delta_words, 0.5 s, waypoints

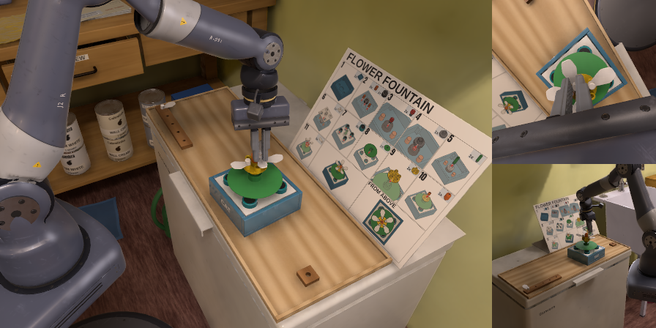R 32 566 663, 3 98 -18, -99 0 -16, 8. Base. Camera 746, 0 67 75, 100 0 0

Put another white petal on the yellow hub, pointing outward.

R left 2 away 2 tipaway 0 close 2 B500500500
